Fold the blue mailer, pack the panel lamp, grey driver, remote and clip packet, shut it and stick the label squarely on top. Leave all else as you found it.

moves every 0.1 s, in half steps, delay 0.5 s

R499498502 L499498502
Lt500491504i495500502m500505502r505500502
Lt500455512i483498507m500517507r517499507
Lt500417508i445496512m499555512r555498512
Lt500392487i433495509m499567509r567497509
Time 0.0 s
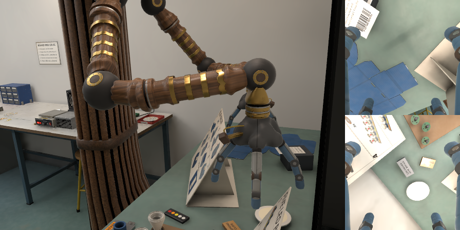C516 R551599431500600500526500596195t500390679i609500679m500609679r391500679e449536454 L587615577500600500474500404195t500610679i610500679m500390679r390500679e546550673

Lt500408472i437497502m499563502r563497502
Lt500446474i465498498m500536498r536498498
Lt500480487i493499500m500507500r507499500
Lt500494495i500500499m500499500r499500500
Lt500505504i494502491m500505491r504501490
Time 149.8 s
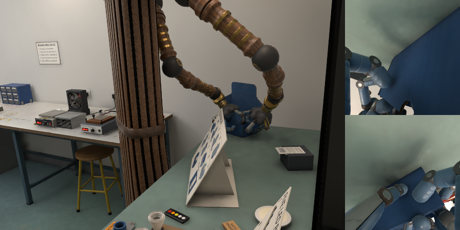C516 R609648668466583545435445553019t500500678i534500632m499539629r392501678e594531560 L597647671549571449477567571016t500501679i534499632m500466632r466500632e498545645

Lt500492495
hold
Li500501499
hold
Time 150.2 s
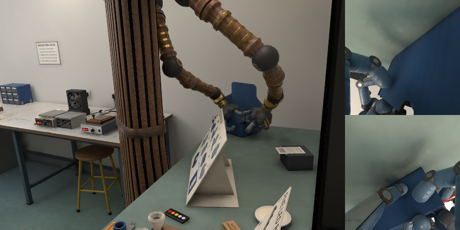C516 R609648668466582545435445553019t500500678i534500632m499539629r384502675e594531560 L597647671548571449477567571016t500501679i534500632m500466632r466500632e498545645

R478524513498498499500 L505496487500502496500t500491495
R478526513497500497500 L503496486500502494500
L499496487501502492500i500500501
R478526513495500496500 L497496486501502492500
Lt500490494
R480526514
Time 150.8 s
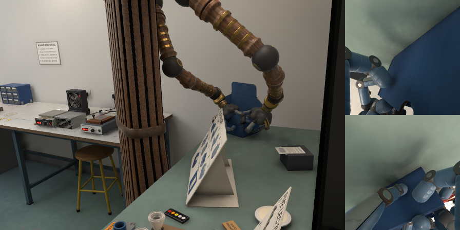C516 R609648668466582545436445553019t500500678i534500632m499539629r382502675e594531560 L597647671548571449477567571016t500501679i534500631m500466632r466500632e498545645

Rr501500500 L502496490
R484526509497500497500r502500501 L500496494
R485528507498506495500 L501496496
R485528505496510494500 L500498500499502497500t500495497
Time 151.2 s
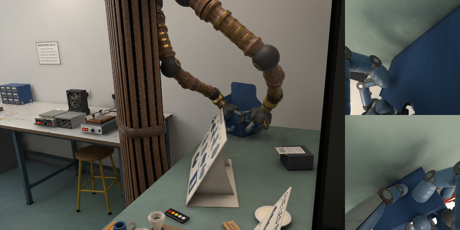C516 R609648668467583545436446554019t500501678i534500632m499539628r382502675e594530559 L597647671551570450480566572016t500501679i534500632m500466632r466500632e496545644

R486528503493514495500 L499498502t500496498e504500501
R489530502491514495500 L496498505t500498498e506498500
R493530502492514493500 Lt500499499e502500501
R493530502492514493500 L499498504t500502501i499500499
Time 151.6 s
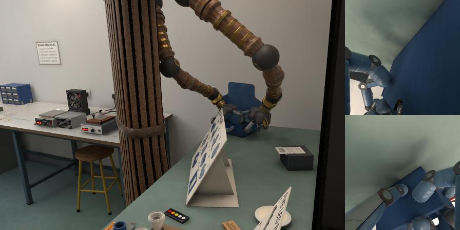C516 R609648669467584544436446554017t500501678i534500632m498538626r383502675e594531560 L596647671551570450480566572012t500498677i535500632m500466632r466500632e495545644

R493530502494510493500 Lt500505504
Lt500506504
Lt500504502
hold
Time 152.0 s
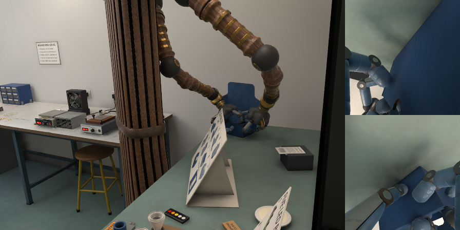C516 R608648669472584546440448561018t500501678i534500632m498538624r384502676e593530557 L595647671551570450481566572009t500495676i535500633m500466632r466500632e495545644

R496530500
R497532501 L497498503
R499536502 Li498500498
R499536502 L497500503
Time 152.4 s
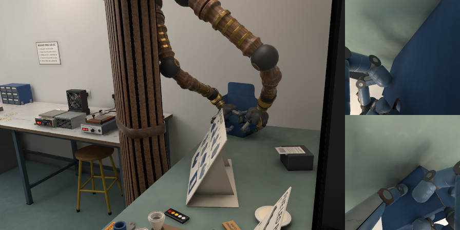C516 R608648669478585547445449566018t500501678i534500632m499538623r384502676e592530556 L595646672552569449481567572013t500498678i535500633m500466632r466500632e495545644

hold
hold
Li499501499
hold
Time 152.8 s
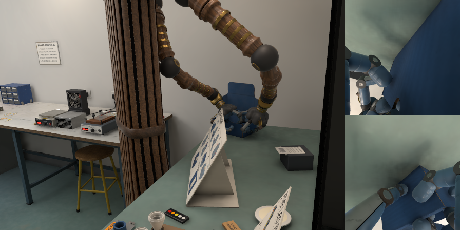C516 R608649669478585547445449566018t500501678i534500632m499539622r384502676e592530556 L595646672552569450481567572015t500500679i535500633m500466632r466500632e495545644

R499536502
R501540503 L497500503i499501500
R502542501 L496500505
hold
Li501500500
hold
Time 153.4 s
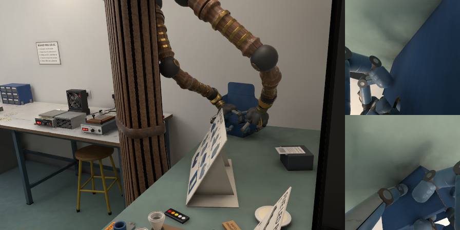C516 R608649669478585547444449566019t500500678i534500632m500540621r384502676e592531556 L595646672552569449481567572015t500500679i534500631m500466632r466500632e495545644

hold
hold
hold
L502502501
L504502501
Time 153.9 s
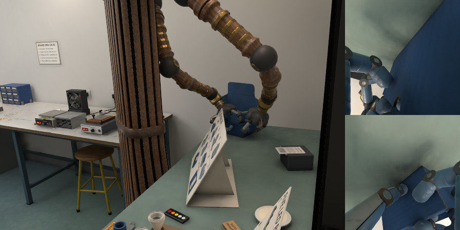C516 R609649669478585548444449565021t500500678i534500632m500541620r384502676e592531556 L594646672551569449481567572015t500500679i534500632m500466632r466500632e495546645

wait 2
R502532501494486498500 L504500500497492501500i500500501
R501524503496472500500 L509500499496482505500
R500516504497466501500e526498544 L510502497495480507500e518474475
R499508504499466502500e524496543 L510502497496480505500e517474477
R497506503500474500500e515498533 Li499500500e510484485
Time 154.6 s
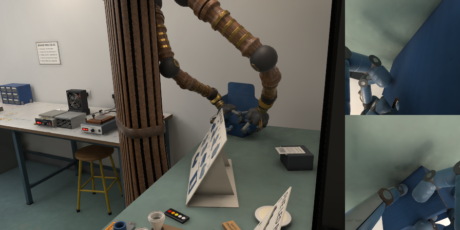C516 R609649669478585548444449565021t500500678i534500632m500541620r384502676e592531556 L594646672551569449481567572015t500500679i535500632m500466632r466500632e495546645

R493504502500482500500 L501498498500496500500
R490502503500486500500 L501498498
R491500501498486499500r500502500
R491500501499490497500r499502500 Li498499499
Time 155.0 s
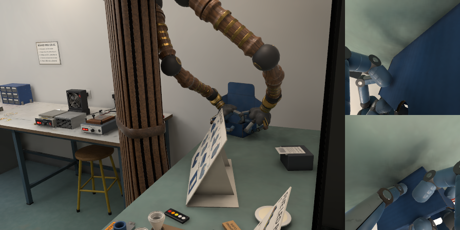C516 R609648669467584544434446552021t500499679i534500632m499539625r384502676e595531561 L596647672555570454471568567015t500500679i535500632m500466632r466500632e497543641

Li497499498
R495502502
Lt500498499
hold
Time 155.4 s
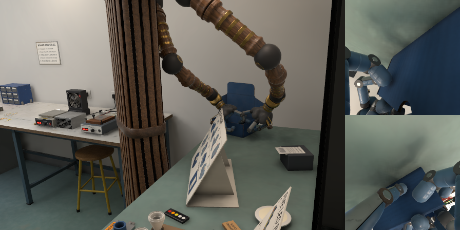C516 R609647669459582540430444543017t500499679i534500632m498536630r384501676e597530565 L597647672556570456467568566016t500501679i536500633m500466632r466500632e498540639

R492502504 L507500494i497500497
R492500505 L512500492
R491500507 L512500490i496501497
R488500508 L513500488
R484498509 L513500483
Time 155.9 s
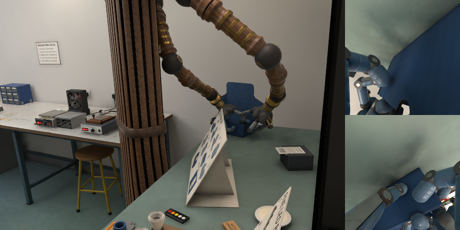C516 R609647669458582539429444542016t500499679i534500632m499535630r383501676e598530566 L597647672556570456467568566016t500501679i535499633m500466632r466500632e498540639

R483498511t500503498 L513500483
R484508509t500505498 L512500485i495500497
R485516507t500505497 Lt500496498
R485522507
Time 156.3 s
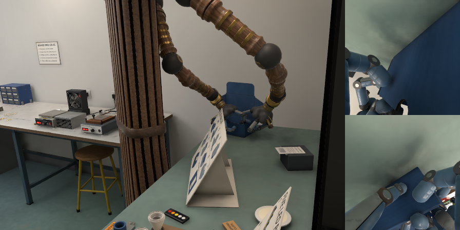C516 R609647669458582539429444542016t500498680i534500632m499534630r383501676e598530566 L598647672557570457467567566016t500501679i536499633m500466632r466500632e498540639

R485526507
Lt500495497i496500499
R483524506
R483522506r502500501 Lt500494497
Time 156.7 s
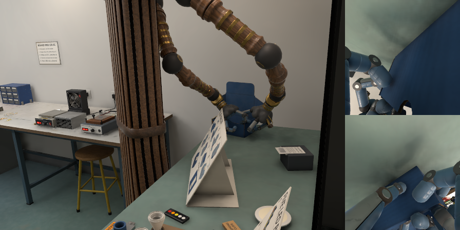C516 R609647669459582539429444542018t500496680i534500632m500534631r384501676e598530566 L599647670557570457467567566017t500502680i535500631m500466632r466500632e498540638

Rr503500501
Rr504500501 Lt500493496
R483522506497500497500 L503498491499504497500t500494496i496500500
R483524506498500495500 L500498489501504496500
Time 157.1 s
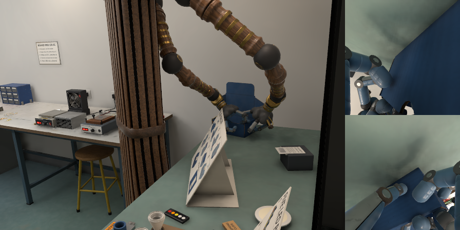C516 R609648669458582539428444542019t500499678i534500632m499538628r383502676e598531567 L599647670557570457467567566017t500502680i534500631m500466632r466500632e498540639

R485524507496500494500 L498498489502504494500t500493496i497500500
R485526507496502494500 L498498489502502494500
L497498490501502496500t500492495
Li500499500
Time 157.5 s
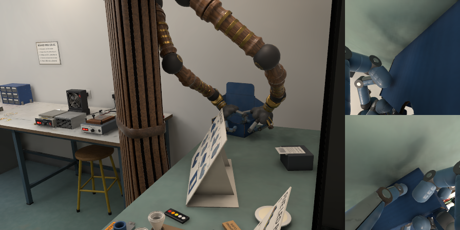C516 R609648669458582539428444542019t500500678i534500632m499538628r386502677e598531567 L599647670557570457467567566016t500501680i534500631m500466632r466500632e498540639

L498498495t500492495i502500501
L496498499i503500501
R485526505496506494500e500504506 L495498502t500492496e504502501
R487528506495512492500 L493498506e504502501
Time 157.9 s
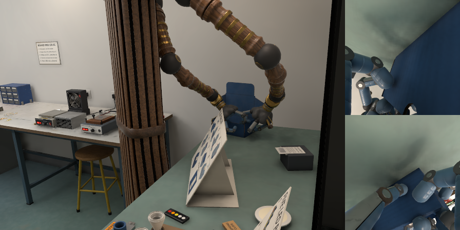C516 R609648669460583539428445543019t500500678i534500632m499539626r387502677e598530566 L598647670558570458469567568017t500502680i532500631m500466632r466500632e496540638

R488528504495514492500 L493500508t500496498e501502503
R490530503494516493500 L491500507t500499500m501501500
R492530504494516493500 Lt500506503
R492530504494514493500 L497500503t500507504
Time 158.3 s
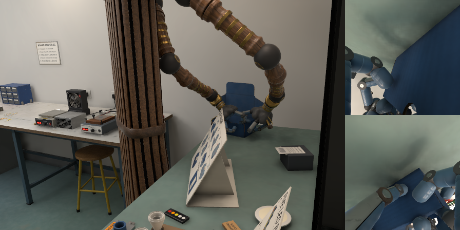C516 R609648669461583539428446544019t500501678i534500632m499539626r387502677e598530566 L598647669559570459470566568014t500499678i533500632m499465632r466500632e495540638

R494530504494510493500
R494530504
Lm502500499
hold
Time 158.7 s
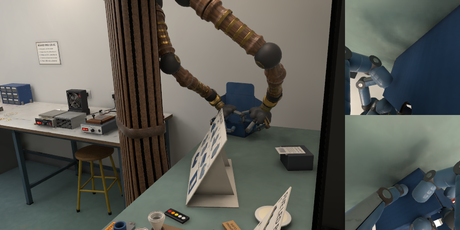C516 R609648669467585541432448552018t500502677i534500632m500539624r387502677e597529563 L596646670559569458470567568008t500493675i534500632m499465632r466500632e495540638

hold
R496534505 L497500503
R498538506 L495498502m501501500
hold
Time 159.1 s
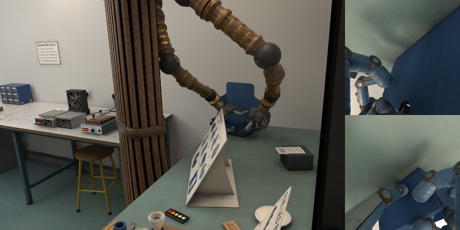C516 R609648669471586543435450557018t500502677i534500632m500539622r387502677e596529561 L596646671559569458470567568015t500500679i534500632m500466632r466500632e495540638

L497500501
hold
hold
hold
Rr505498501 Lm500500499
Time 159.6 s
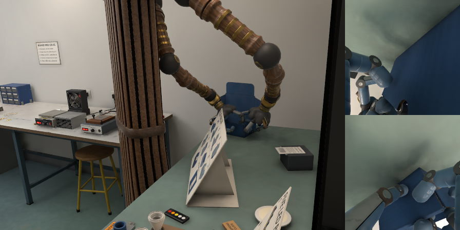C516 R609649669471585543435449557018t500502677i534500632m501540621r387502677e596529561 L596646671559569458470567568015t500500679i534500632m501466632r466500632e495540638

hold
Rr505498501
Rr505499501
Rr505500500
Rr505500500 Lm500500501
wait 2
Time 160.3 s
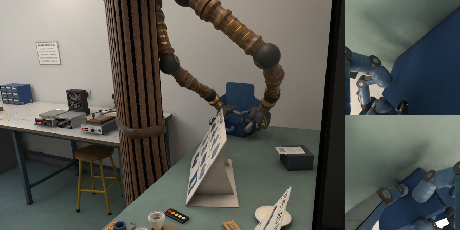C516 R609649669471585543435449557019t500502677i534500632m501540621r390501678e596529561 L595646671559569458470567568014t500500679i534500632m500466632r466500632e495540638

hold
R500530506496488499500 L506500502497496501500
R501522509498476499500 L511500504496490505500m500499500
R503516510499474502500 L513502505496488505500
R503512510499474502500r502500500 L511502504494488504500
R499508508499478502500r505502501e516498538 L507500505
R498504506500486500500r507503502
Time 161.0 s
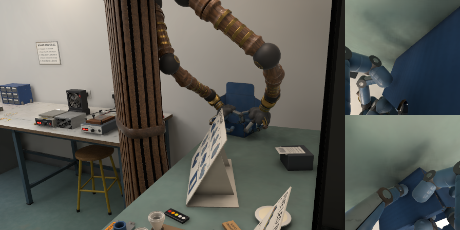C516 R609649669471585543435449557019t500502677i534500632m501540621r399500679e596529561 L595646671559569458470567568014t500500679i534500632m500466632r466500632e495540638

R494502504498488499500r509505502
R491500501498486499500r511508502
Rr513510503
R494502500r515511503
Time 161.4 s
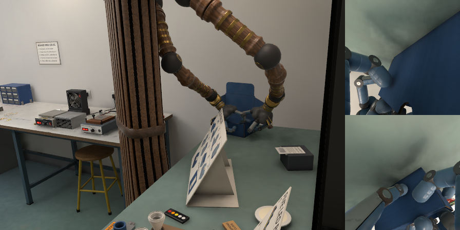C516 R610648670461583539428446543019t500500678i534500632m501540627r398499678e598530567 L598647671560570460463568563015t500500679i535500632m500465632r466500632e498538637

Li497500499
hold
hold
R492502499 L506500500500500500500
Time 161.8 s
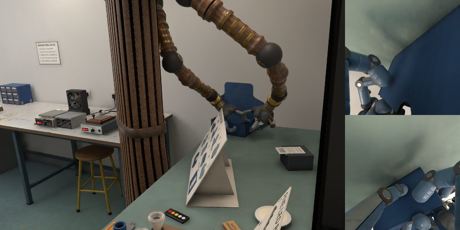C516 R610647671455582535425444536017t500501678i534500632m500537631r398498678e601529571 L598647672560570461462568562015t500500679i536500632m500465632r466500632e498538637

R491502501 L511500498i496499499
R489500502 L512498496e516496502
R486500503 L512498496
R483500504r503498500 L513500494i495500498
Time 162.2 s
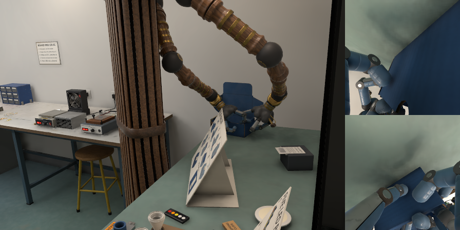C516 R610647671455583535425445536016t500501677i534500632m500537631r398502679e601529572 L598647672560570461462568562015t500500679i536500632m500465632r466500632e498538637

Rr505496501 L514500492i494500498
R483508504t500502499r507495501
R483516504t500503498r511498502 Li494500498
R483522504r513501503 Lt500499499i494500498
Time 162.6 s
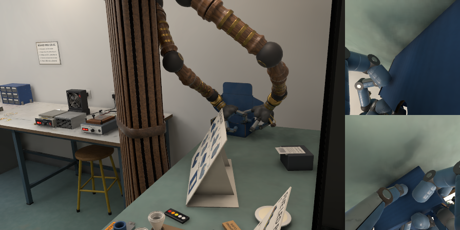C516 R611647671456583535425445536014t500501678i534500632m500535630r398502679e601529571 L600647671560570461461568562016t500500679i537500633m500465632r466500632e499537636

R483526504t500502499r516504503
R482524504t500501500r517506504 Lt500497498
hold
Lt500496497
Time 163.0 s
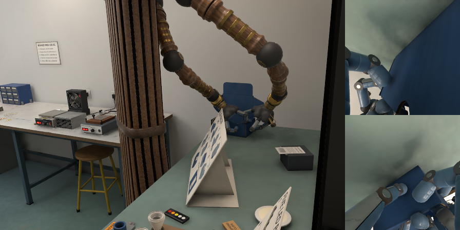C516 R611647671455583535425445536016t500500678i534500632m499535631r397497678e601529571 L600647670560570462461568563017t500501680i535500632m500465632r466500632e499537636

R480522503 Lt500496497
Rr496500500 Lt500495497
Lt500496498
hold
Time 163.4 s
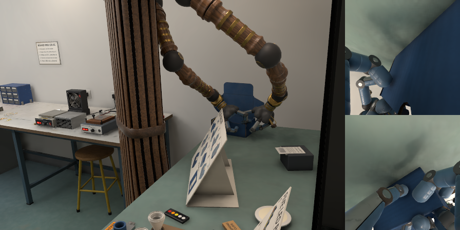C516 R611648671456583535425445535016t500502677i534500632m499538629r398500678e601530572 L600647670560570462461568563018t500502680i535500632m500465632r466500632e500537636

Rr496499500 Lt500495498
Rr495500499 Li495501498
Rr494500499 Lt500494497
Lt500494497
hold
Lt500493496
hold
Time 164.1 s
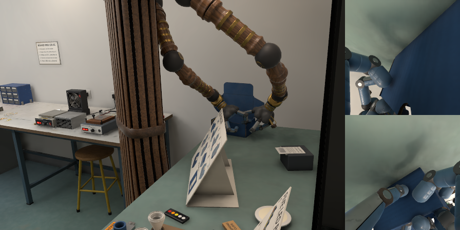C516 R611648671456583535425445535016t500502677i534500632m498538628r394500678e600530572 L600647670560570462461568563018t500502679i535499632m500465632r466500632e500537636

Li495502498
hold
Lt500493496
hold
R481522506499498497500 L507498494501504496500t500492495
R481524506499500497500 L503498493502504494500
R481524506498502495500 L501496492502502494500
R483526506 L499498491502502494500t500491495
L499498491501504496500
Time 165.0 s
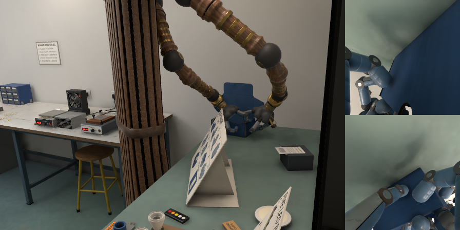C516 R611648671456583535424445535016t500502677i534500632m498538628r387500677e600530572 L600647670560570462461567563017t500501680i535500632m500465632r466500632e500537636

Lt500490494i498501499m501501500
L500498496i499501499
R483524505497500497500 L497498497t500490494
R483526505498504495500 L496498500i500501499
